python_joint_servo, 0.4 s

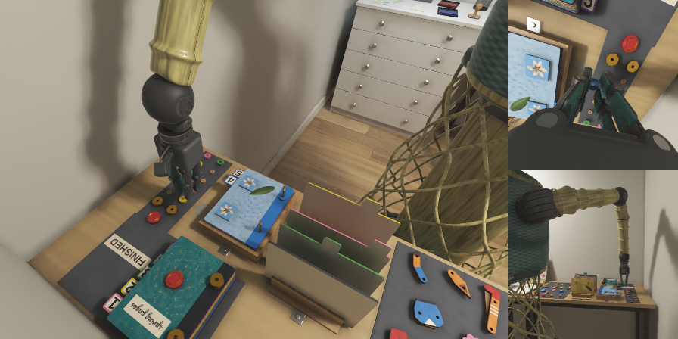R joints 110 9 12 88 -34 -26 -8, 790 -211 886, 0 0 -100, 57 -82 0, 15. Torso joints 845. Base. Camera 834 220 1375, -31 -62 -72, -91 42 3
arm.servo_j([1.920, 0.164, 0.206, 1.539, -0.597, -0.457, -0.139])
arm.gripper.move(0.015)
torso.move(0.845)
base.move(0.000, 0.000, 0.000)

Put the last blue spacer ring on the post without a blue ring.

arm.servo_j([2.008, 0.037, 0.205, 1.697, -0.566, -0.380, -0.013])
arm.gripper.move(0.011)
